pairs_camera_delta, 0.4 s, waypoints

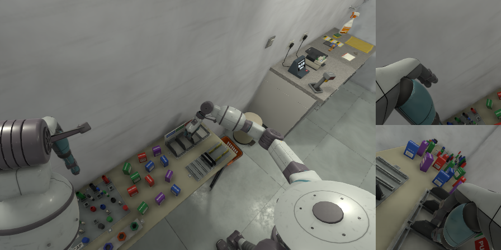R 16 78 1352, -17 58 80, -76 44 -48, 2, tips 21 47 153, 34 69 155, 9 70 154. L -357 74 545, -8 59 81, 63 66 -41, 119, tips 21 14 152, 30 -130 154, 6 -130 154. Base. Camera 1197, 8 -59 -81

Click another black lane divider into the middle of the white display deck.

R: position x=-1 y=+5 z=+8 rotation rx=-2.0 ry=+1.1 rz=-1.0 grip=-2 thumb thumb_x=+3 thumb_y=+24 thumb_z=-10 index index_x=-3 index_y=-13 index_z=-5 middle middle_x=-1 middle_y=-12 middle_z=-5 | L: position x=+1 y=+0 z=+0 | base forward=+0 left=+0 turn_left=+0.0
